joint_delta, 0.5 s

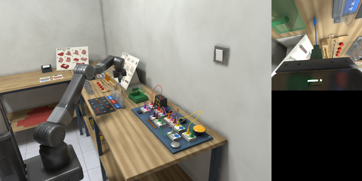R joints -38 64 20 17 72 139, 712 501 907, 15 47 -87, -97 24 -4, 0. Torso joints 314. Base. Camera 52 -1012 1483, 44 81 -38, 87 -49 -6

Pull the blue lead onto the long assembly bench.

R436405559271464311500
